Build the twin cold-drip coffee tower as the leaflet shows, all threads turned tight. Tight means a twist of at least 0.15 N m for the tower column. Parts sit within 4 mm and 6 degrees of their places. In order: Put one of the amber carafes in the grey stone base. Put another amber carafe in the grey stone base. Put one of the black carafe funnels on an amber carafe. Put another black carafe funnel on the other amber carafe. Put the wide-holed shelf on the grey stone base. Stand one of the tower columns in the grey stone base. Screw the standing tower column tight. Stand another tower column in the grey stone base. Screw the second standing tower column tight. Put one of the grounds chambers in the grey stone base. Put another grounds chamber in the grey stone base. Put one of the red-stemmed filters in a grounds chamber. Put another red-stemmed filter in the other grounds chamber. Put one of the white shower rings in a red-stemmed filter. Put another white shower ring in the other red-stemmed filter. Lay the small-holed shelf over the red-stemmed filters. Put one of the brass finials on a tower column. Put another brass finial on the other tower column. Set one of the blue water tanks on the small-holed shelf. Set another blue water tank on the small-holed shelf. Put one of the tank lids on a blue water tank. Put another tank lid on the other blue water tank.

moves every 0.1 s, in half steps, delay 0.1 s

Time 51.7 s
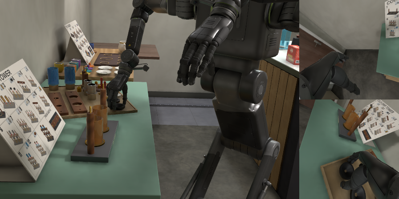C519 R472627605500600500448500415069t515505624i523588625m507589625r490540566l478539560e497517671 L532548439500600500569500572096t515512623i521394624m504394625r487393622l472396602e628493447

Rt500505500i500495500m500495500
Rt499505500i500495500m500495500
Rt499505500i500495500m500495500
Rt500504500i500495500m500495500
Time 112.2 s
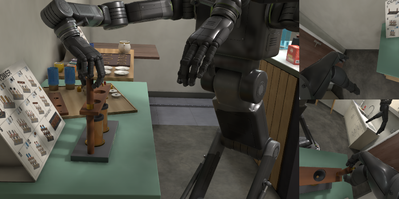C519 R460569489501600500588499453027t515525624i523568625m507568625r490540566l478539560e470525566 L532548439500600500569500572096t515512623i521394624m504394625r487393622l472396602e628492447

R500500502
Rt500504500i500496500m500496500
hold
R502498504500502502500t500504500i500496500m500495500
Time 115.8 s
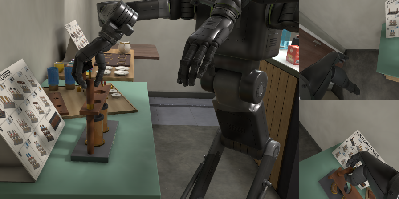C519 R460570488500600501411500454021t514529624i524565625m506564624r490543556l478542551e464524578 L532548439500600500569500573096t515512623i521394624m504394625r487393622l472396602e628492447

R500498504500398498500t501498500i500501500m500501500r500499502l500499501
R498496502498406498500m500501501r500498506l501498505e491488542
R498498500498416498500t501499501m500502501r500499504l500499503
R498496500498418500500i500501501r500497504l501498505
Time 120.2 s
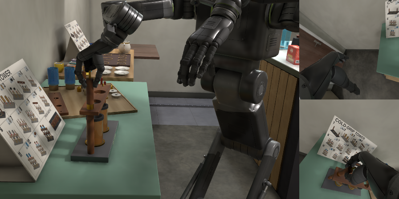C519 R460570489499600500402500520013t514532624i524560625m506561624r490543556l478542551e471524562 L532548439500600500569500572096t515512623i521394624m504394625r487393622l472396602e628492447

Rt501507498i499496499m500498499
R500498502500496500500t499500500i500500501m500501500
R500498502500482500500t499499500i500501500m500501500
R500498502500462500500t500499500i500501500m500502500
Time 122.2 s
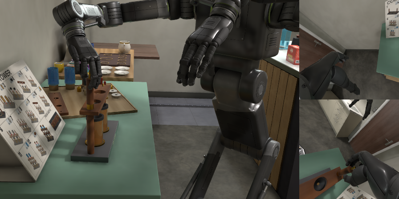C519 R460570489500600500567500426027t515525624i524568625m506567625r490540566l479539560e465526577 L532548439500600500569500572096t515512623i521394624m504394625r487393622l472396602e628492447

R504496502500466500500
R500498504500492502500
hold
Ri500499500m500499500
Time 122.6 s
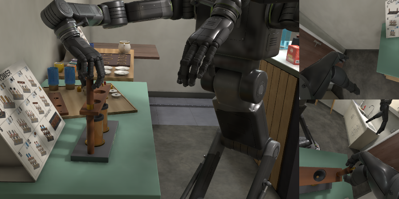C519 R460570488501600500588499453027t515525624i524568625m506567625r490540566l479539560e469525566 L532548439500600500569500572096t515512623i521394624m504394625r487393622l472396602e628492447

Rt500505500i500495500m500495500
Rm500495500
Ri500495500m500495500
R502498502500502500500t500504500i500496500m500497500
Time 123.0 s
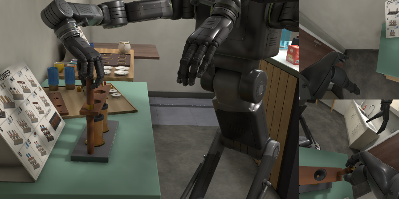C519 R460570489500600500588500453020t515529624i524564625m506563626r490540566l479539560e469525566 L532548439500600500569500573096t515512623i521394624m504394625r487393622l472396602e628492447

Rt501504499i499498499m500498499
Rt502519494i498492497m499492496r500500498l500501498
R500498502500512500500t504531486i497486494m499486492r500500497l501500497e494496514
R502496502500532500500t504532486i498485494m499485493r500500497l501501497
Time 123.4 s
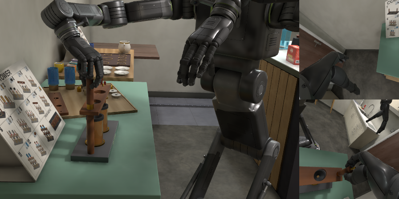C519 R460570489500600500588500452015t515531624i523561625m506561625r490540566l478539559e469525566 L532548439500600500569500572096t515512623i521394624m504394625r487393622l472396602e628492447

R502496502500558500500t504532486i498483494m500485493r500500497l501501497
R502496502500582502500t504533485r500500497
R502496502500592500500t504531486i497485494r500500497l500500498e476494584
R502498504498592500500t505527489i496488495m498487494r500500497l500500498
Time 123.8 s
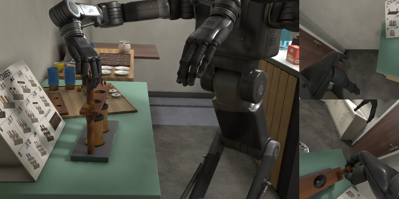C519 R460570489500600501562501421013t514532624i525560625m507560625r490540561l479540555e464526579 L532548439500600500569500572096t515512623i521394624m504394625r487393622l472396602e628492447

R502498502498586500500t506521493i497492497m498490496l500500498
R502498502500582500500t506517495i498493498m499492497r500501497l500501498
R502498500500580500500t505514495i499494498m500493497l500501498
R502498500500582500500t504513496m500494497
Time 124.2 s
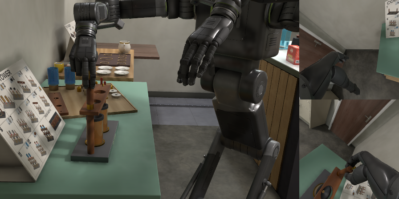C519 R460570489500600500502500400013t513532624i524561625m506560625r490540558l479540553e461522591 L532548439500600500569500573096t515512623i521394624m504394625r487393622l472396602e628492447

R502498500500586500500t504512497m500495498r499501499l500501499
R502498500500592500500t504517495i498492497m500493497
R502498500502598500500t504520493i498490497m500491497r500502499
R502498500502602500500
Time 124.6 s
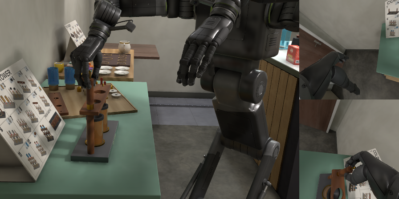C519 R460570489500600500442500418014t514531624i524561625m506560625r490542556l478542551e461520588 L532548439500600500569500572096t515512623i521394624m504394625r487393622l472396602e628492447

R502498500502602502500
R502498500502604502500t504519494i498491497e532502409
R502498500502604500500t504517494i498492497m499493496
R502498500502588500500t504516495m500493497
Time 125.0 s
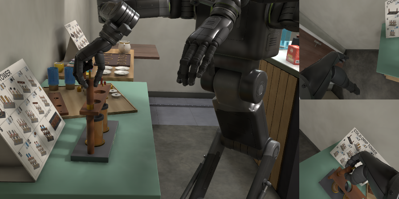C519 R460570489500600499402500480013t514531624i524560625m506560625r490543556l478542551e466521572 L532548439500600500569500572096t515512623i521394624m504394625r487393622l472396602e628492447

R502498502502548500500t505515495i499494497m500494497
Rt505516494i499493497
Rt505517494i498492497m500492496
Rt505521493i498490497m499491496
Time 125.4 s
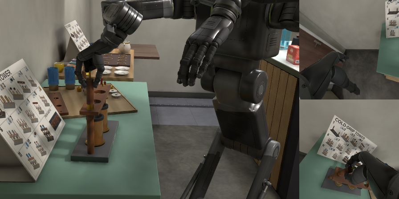C519 R460570489500600500402500520014t514532624i524561625m506560625r490543556l478542551e471523562 L532548439500600500569500572096t515512623i521394624m504394625r487393622l472396602e628492447

R500496500t503513496i499493498m500494498
R500496500500498500500t500502500i500499500m500499500
R500496500500490500500t500499500i500501500m500501500
R500498500500474500500t500499500i500502500m500502500e488490520
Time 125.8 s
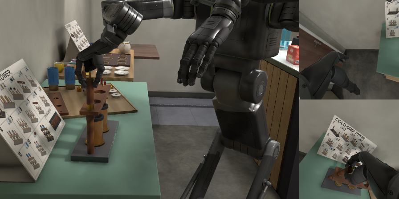C519 R460570489500600500402500519015t514531624i524561625m506560625r490543556l478542551e471523562 L532548439500600500569500572096t515512623i521394624m504394625r487393622l472396602e628492447

R500498502500450500500t500498500i500502500m500502500
R500498502500424500500t500498500i500503500m500502500
R500498504500406500500t500497500i500503500m500503500
R502498506500400498500e470494587
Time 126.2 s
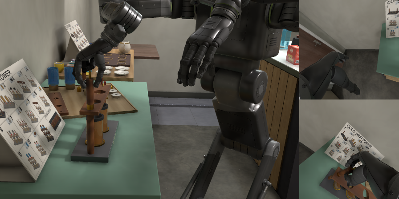C519 R460570488500600500401500484020t514528624i524564625m506563625r490543556l478542551e467521570 L532548439500600500569500573096t515512623i521394624m504394625r487393622l472396602e628492447

R500498506500398498500m500503500r500498502l500499502
R500498504500398500500t501499500i500502500r500499504
R500498502498402500500m500502500r500497505l501498505e489496554
R500498502498408498500r500499506l500499503
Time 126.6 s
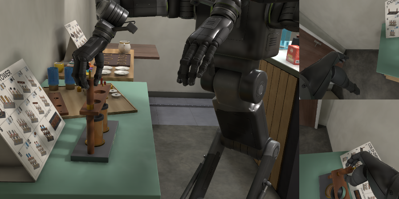C519 R460570489500600501439501421025t514526624i524566625m506567625r490542558l478541553e462520586 L532548439500600500569500572096t515512623i521394624m504394625r487393622l472396602e628492447

R500496502498416498500
R500498502498420498500r500501503l500500502
R500498502500422500500r500500502
R500498500500420500500r500500502
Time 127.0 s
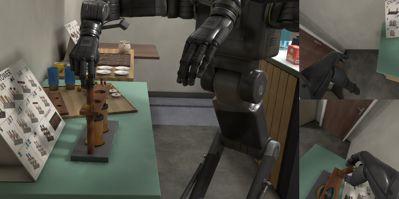C519 R460570489500600500499500400027t515526624i524567625m506568625r490541564l478540556e461521591 L532548439500600500569500573096t515512623i521394624m504394625r487393622l472396602e628492447

R500498500500414500500l500500502e513516448
R502498502500408500500
R502498502500404500500
R502498500500408500500
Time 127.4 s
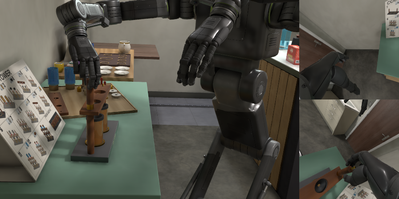C519 R460570489500600500559501419027t515526624i524567625m506568625r490541566l478540559e464524580 L532548439500600500569500572096t515512623i521394624m504394625r487393622l472396602e628492447

R504496500498440500500l501499501
R504496502500478500500
hold
hold
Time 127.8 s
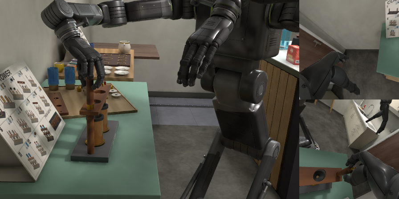C519 R460570488501600500588499452027t515526624i524567625m506568625r490541566l479539560e469524567 L532548439500600500569500572096t515512623i521394624m504394625r487393622l472396602e628492447

hold
hold
Rt500504500i499496500m500495500
hold
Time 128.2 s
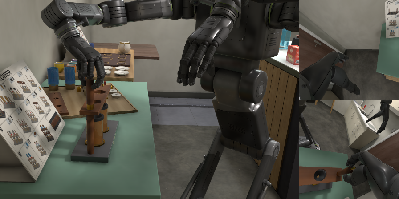C519 R460570489500600500588500452027t515526624i524567625m506568625r490541566l479539560e469524566 L532548439500600500569500572096t515512623i521394624m504394625r487393622l472396602e628492447

Rt500504500i500496500m500495500
R500498504t500499500i500496500m500496500
Rt501503499i500499500m500498499
R502498502500504500500t502515496i499495498m500494497r500500498l500500498
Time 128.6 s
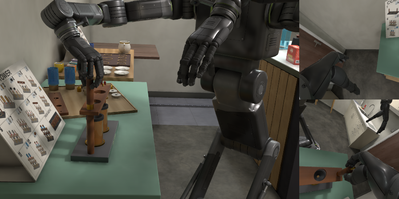C519 R460570489500600500588500452019t515529624i524563625m506562625r490541566l479539560e469524566 L532548439500600500569500572096t515512623i521394624m504394625r487393622l472396602e628492447

R502498502500520500500t503529489i498488495m500488493r500500497e488496524
R502498502500542500500t504536484i497484494m499484492l501500497
R502498504500568500500r500500497
R502498504498588502500t505535483i498483493m499484492r500500497l501501497
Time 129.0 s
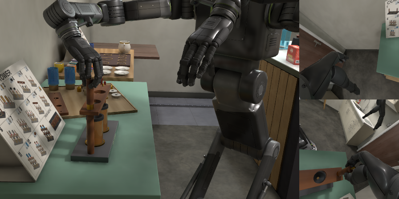C519 R460570489500600501579500439013t515532623i523561624m506560624r490541563l479539558e466524572 L532548439500600500569500572096t515512623i521394624m504394625r487393622l472396602e628492447

R502498502498594500500t505534484m500485493
R502498500498590498500t505531486i498483494m501486494r499500497l500500498e485478558
R504498500500584500500t505528488i496486495m501488495l500500498
R506498500500580500500t505524490i496488496m501491496r500501497l500500498
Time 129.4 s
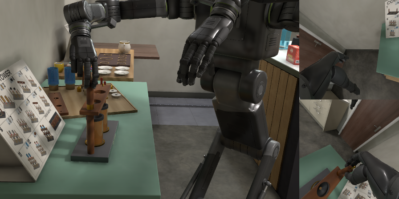C519 R460570489500600500525500403011t513534623i526561624m504558624r490540560l479540555e462522588 L532548439500600500569500572096t515512623i521394624m504394625r487393622l472396602e628492447

R506498500500578500500t504518493i497491497m501493497l500501498e498490506
R504498498500582500500t504516495i497492497m502495498r500501498
R504498498502586500500t504514495m502495498r499501498l500501499
R504498498502590500500t503514496m501496498l500501499
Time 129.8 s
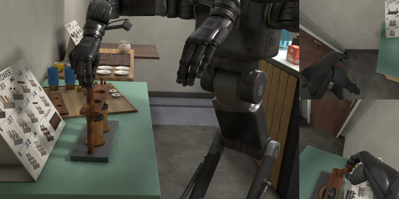C519 R460570489500600500466500406012t514533623i525562625m505558624r490541557l479540552e461519591 L532548439500600500569500572096t515512623i521394624m504394625r487393622l472396602e628493447

R506498498500596500500i498490497r500501499
R504498498500600500500t505519493i498489496m500494497r500501499
R504498496502604500500t506522492i498488496m500492497e528498409
R502498496502604500500t506523492i498487496
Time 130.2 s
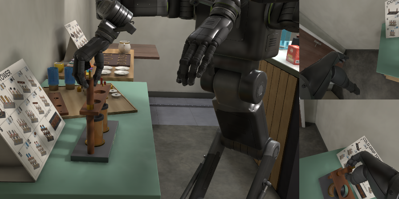C519 R460570489501600499414500449013t513532624i523562625m506559624r490542556l478541551e463519580 L532548439500600500569500572096t515512623i521394624m504394625r487393622l472396602e628493447

R502498496502602502500t507524490i498487495m499491496
R502498498502578502500
R502498498502536500500t508523492i498489496m500493497
Rt508521492
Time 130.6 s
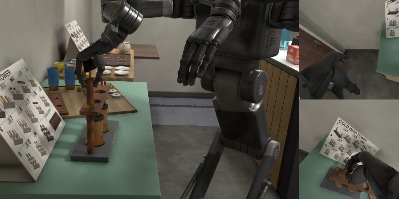C519 R460570489500600500401500516012t512532623i523561625m505558624r490543556l478541551e470520563 L532548439500600500569500573096t515512623i521394624m504394625r487393622l472396602e628492447

R500498500500502500500
hold
Rt507520493i499489496m500494497
Rt503510498i499495499m500497499
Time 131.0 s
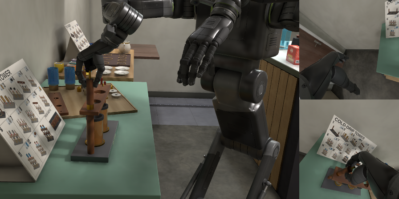C519 R460570489500600500402500520013t513532623i523562625m506559624r490543556l478541551e471521562 L532548439500600500569500573096t515512623i521394624m504394625r487393622l472396602e628492447

R500498498500496500500t500499500i499500500m500499500
R500498498500484500500i499501500m500501500
R500498498502468500500t501499500i500502500m500502500e488490520
R500498498502442500500t501499500i500502500m500502500
R502496502500418500500t501498500i500503500m500503500
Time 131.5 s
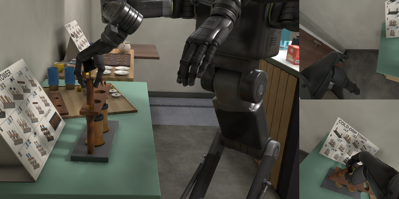C519 R460570489500600500400500508017t512530624i522563625m506561625r490543556l478541551e470520565 L532548439500600500569500572096t515512623i521394624m504394625r487393622l472396602e628492447

R502498504500402498500t501497499m500503499e468494581
R500498506500400498500
R500496506500398500500t500498500
R500498504500398500500t501499501i501501500m500502501r500500503l500500503e485500564
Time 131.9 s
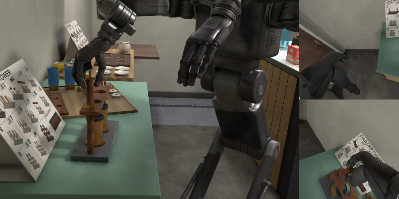C519 R460570488500600500417500444023t513527623i523566625m506565624r490543556l478541551e463518580 L532548439500600500569500572096t515512623i521394624m504394625r487393622l472396602e628492447

R498498502498406500500m501502501r500499503l500499503e491492544
R498496500498414498500i501501500m501502501r500498507l501498506
R498498502500420498500t501500500r500499504
R498498502500422500500m500501500l500500503
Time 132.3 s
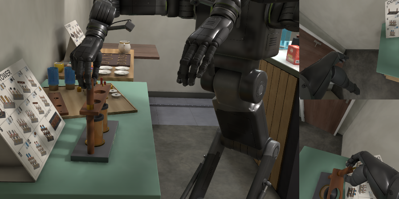C519 R460570489500600501474500404026t514526624i523567625m506567625r490541560l478540555e461518591 L532548439500600500569500573096t515512623i521394624m504394625r487393622l472396602e628492447

R500498502498424500500r500500502l500500502
R502496500498418498500
R500498502500410500500r500500502
R500498500500404500500r500500502l501500501
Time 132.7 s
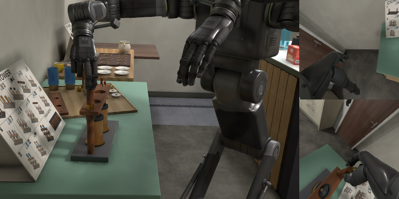C519 R460570489500600500532500405027t515526624i524567625m506568625r490541564l478539558e462522587 L532548439500600500569500572096t515512623i521394624m504394625r487393622l472396602e628492447

R502498500500400500500
R504498502500414500500
R504498502500452500500r500499501
hold
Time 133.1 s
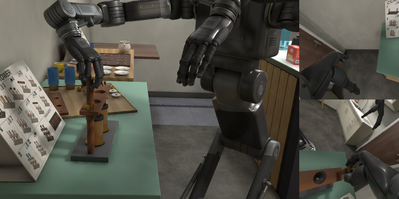C519 R460570489501600500585499447027t515526624i524567625m506568625r490541565l479539559e468524569 L532548439500600500569500572096t515512623i521394624m504394625r487393622l472396602e628492447

R500496506500498502500
hold
hold
Rt500503500i500496500m500496500
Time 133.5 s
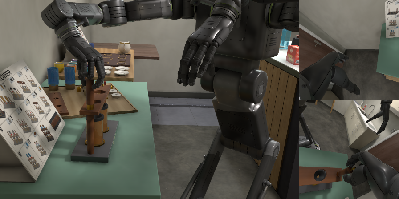C519 R460570489500600500588500453027t515526624i524567625m506568625r490540566l479539559e469524567 L532548439500600500569500572096t515512623i521394624m504394625r487393622l472396602e628492447

Rt500504500
Ri500496500m500495500
R500498502t500503500i500496500m500495500
R500498502500502500500t501503499i500499499m500499499
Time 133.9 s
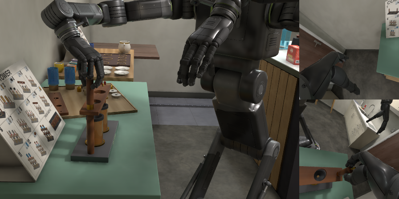C519 R460570489500600500588500452020t515529624i524563625m506564625r490540566l479539559e469524567 L532548439500600500569500572096t515512623i521394624m504394625r487393622l472396602e628492447

R502498502500504500500t502515496i499494498m500495497r500501498l500500498
R502498502500520500500t503528489i498487495m499488494r500500497
R502498502500540500500t504535484i497483494m499485493r500500497l500500497
R502498502500568500500r500500497e471500573
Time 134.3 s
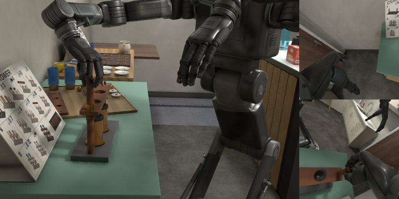C519 R460570489500600500585500447014t515532624i524561624m506561624r490540564l479540558e468524569 L532548439500600500569500572096t515512623i521394624m504394625r487393622l472396602e628492447

R502498502500590500500t504529488i497486495m499487495r500500497l501501498
R502498502498594500500r500500497l501501498
R502498502498588500500t504531486i498484494m500486494r500500497l500501498
R502498500500584500500t503530487i498485494m501487494l500500498
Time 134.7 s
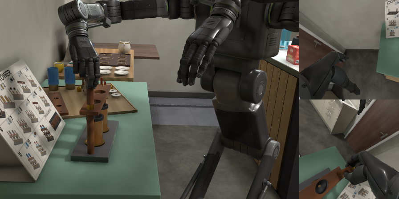C519 R460570489500600500540500408013t515532624i523561625m505560624r490540561l479540555e462523585 L532548439500600500569500573096t515512623i521394624m504394625r487393622l472396602e628492447

R502498500500580498500t503527489i498486495m500488495r500501497l500500498
R502498500500580498500t503524490i498489496m499490495l500501498
R502498500500582500500t503522492i498490497m499491496l500501498
R502498500500586500500t503520493i498491497m500492496r499501499
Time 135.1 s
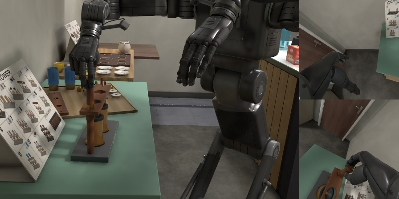C519 R460570489500600500482500402013t514532624i524560625m505560624r490541558l479541552e461519591 L532548439500600500569500573096t515512623i521394624m504394625r487393622l472396602e628492447

R502498500500590500500t503519493
R502498500502598500500m500492497r500501499
R500498500502602500500r500502499
R500498500502604500500t503521492i498490496m500491496e526502415
